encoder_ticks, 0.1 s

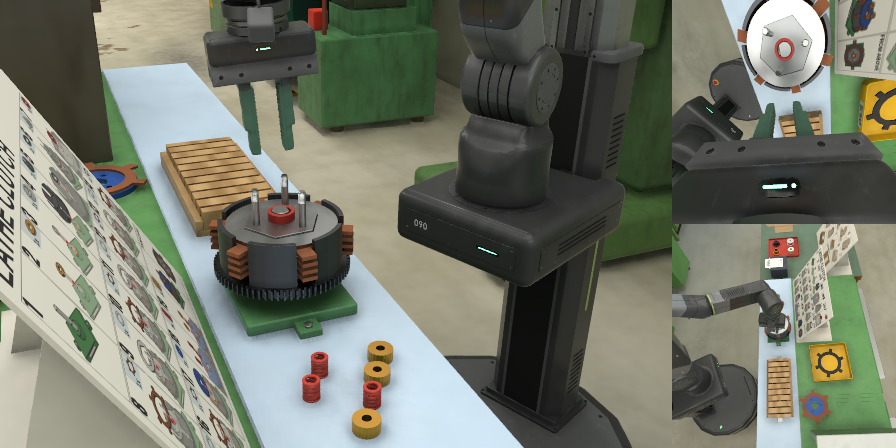R joints -6 27 81 2 76 -54, 527 -9 160, -7 3 -100, 86 -51 -8, 25. Torso joints 390. Base. Camera 1024 594 429, -64 -64 -43, -71 70 0
1980,2359,2969,2072,2908,1436,25,390,0,0,2048

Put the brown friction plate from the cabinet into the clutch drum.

2063,2376,2973,2059,2876,1463,25,390,0,0,2048
